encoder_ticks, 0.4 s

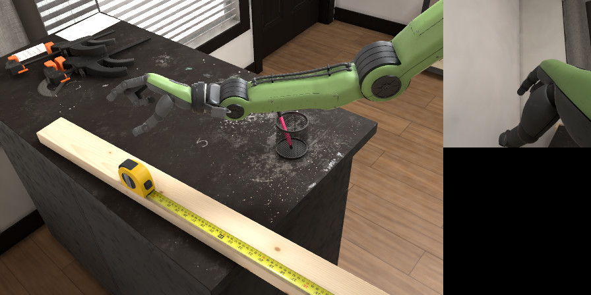R joints 40 6 47 10 36, 809 -214 1188, 87 26 -42, 49 -45 75, 46, tips 16 5 125, 15 89 125, 6 44 75, -10 40 66. Torso joints 929. Camera 592 509 1709, 4 -75 -66, -100 4 -9
2499,2120,2577,2166,2462,46,16,5,125,15,89,125,6,44,75,-10,40,66,929

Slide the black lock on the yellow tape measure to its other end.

2497,2120,2590,2155,2461,47,15,4,125,15,89,125,6,43,74,-10,40,66,892
